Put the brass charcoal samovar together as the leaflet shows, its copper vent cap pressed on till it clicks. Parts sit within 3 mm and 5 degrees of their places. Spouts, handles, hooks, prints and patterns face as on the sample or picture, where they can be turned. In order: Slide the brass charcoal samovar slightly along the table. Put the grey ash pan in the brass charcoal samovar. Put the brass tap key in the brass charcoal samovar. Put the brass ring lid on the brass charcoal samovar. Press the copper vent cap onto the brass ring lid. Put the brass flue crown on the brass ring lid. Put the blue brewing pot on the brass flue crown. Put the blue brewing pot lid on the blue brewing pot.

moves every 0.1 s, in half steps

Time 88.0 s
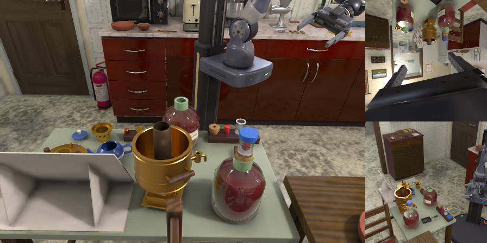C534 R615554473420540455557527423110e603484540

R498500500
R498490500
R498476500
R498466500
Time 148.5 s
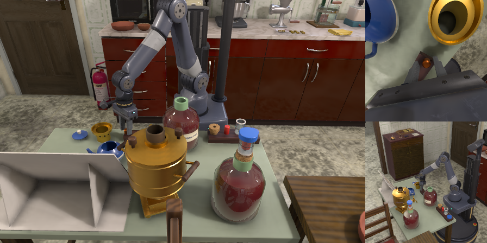C534 R444657468496600495427500569038e492540512

hold
R500500502
R500500502500500500462
hold
hold
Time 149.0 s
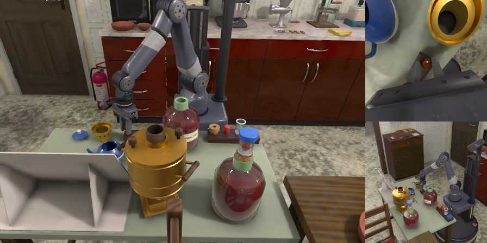C534 R444657468495600495427500569025e492540512

hold
hold
hold
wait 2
R502486500
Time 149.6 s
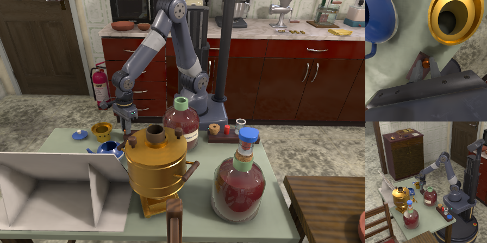C534 R444657468496600495427500569020e492540512

R504472496
R510454483500496500500
R516442468500492500500
R525436453500490500500
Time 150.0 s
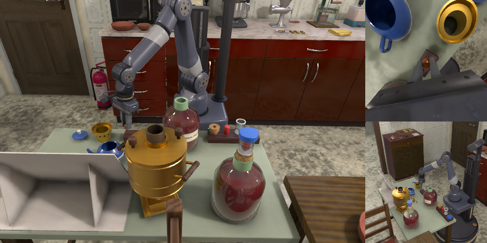C534 R446646463495600495425500566020e496538515

R531434442500488500500
R535432436500486500500
R535432436500486500500
R535432436500486498500
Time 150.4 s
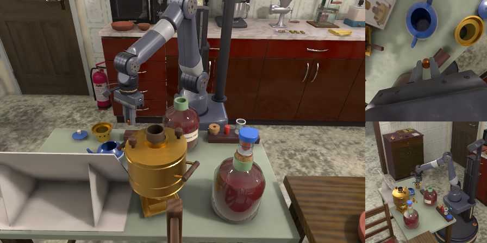C534 R454631449496600495418499557020e502537514

R536432431500486498500
R536436431500486500500
R538438431498486500500
R538442431498486498500
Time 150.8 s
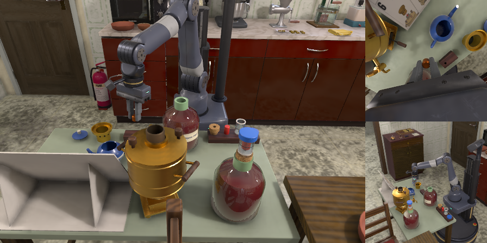C534 R463617434497600494412500548020e504537511

R538442427500486498500
R538444427500486500500
R540446425500486500500
R542446425498486500500
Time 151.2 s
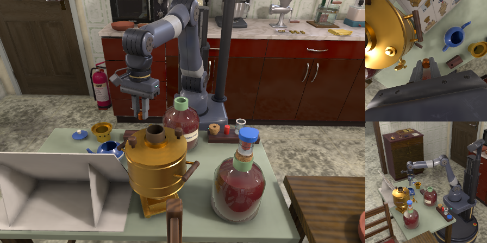C534 R472605417497600494408500538020e504540501

R540450425498486500500
R538454431500488498500
R533464440500488498500
R523480457498490500500
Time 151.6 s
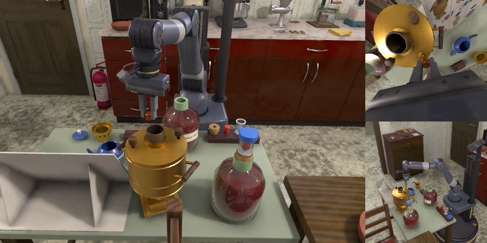C534 R480596404498600494405500530020e504547489

R513496474500494500500
R507500489
hold
R498498502498500500500
